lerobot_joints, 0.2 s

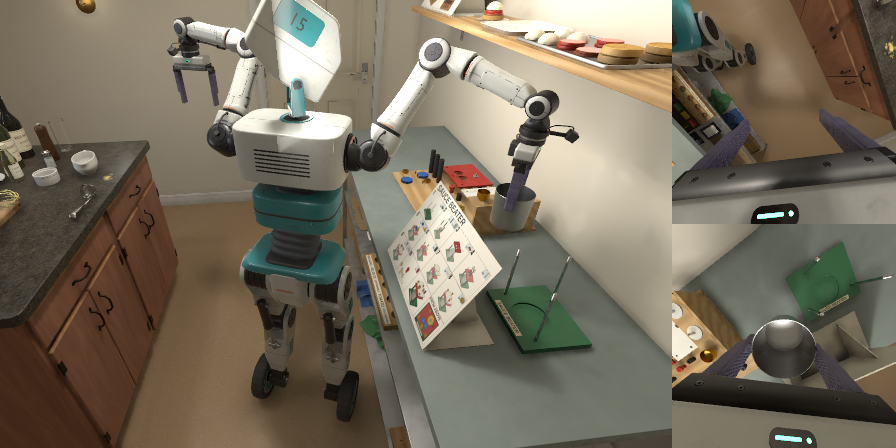R joints 154 23 74 95 33 74 -11, 42 -644 286, 1 0 -100, -95 30 -1, 103. L joints 138 -9 93 86 43 97 101, 329 501 384, 0 0 -100, 0 100 0, 128. Torso joints 397. Base. Camera -989 -422 835, 79 23 -56, 27 -96 -1
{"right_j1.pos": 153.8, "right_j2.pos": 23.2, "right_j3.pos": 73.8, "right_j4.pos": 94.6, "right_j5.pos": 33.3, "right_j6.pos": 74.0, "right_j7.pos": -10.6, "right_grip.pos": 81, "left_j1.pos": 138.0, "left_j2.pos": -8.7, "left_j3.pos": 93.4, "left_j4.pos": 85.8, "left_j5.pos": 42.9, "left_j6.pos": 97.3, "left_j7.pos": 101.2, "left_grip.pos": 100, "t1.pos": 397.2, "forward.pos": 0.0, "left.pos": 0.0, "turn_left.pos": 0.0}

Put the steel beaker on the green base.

{"right_j1.pos": 153.9, "right_j2.pos": 31.0, "right_j3.pos": 65.9, "right_j4.pos": 87.4, "right_j5.pos": 37.2, "right_j6.pos": 78.1, "right_j7.pos": -17.2, "right_grip.pos": 73, "left_j1.pos": 138.0, "left_j2.pos": -8.7, "left_j3.pos": 93.4, "left_j4.pos": 85.8, "left_j5.pos": 42.9, "left_j6.pos": 97.2, "left_j7.pos": 101.2, "left_grip.pos": 100, "t1.pos": 397.1, "forward.pos": 0.0, "left.pos": 0.0, "turn_left.pos": 0.0}
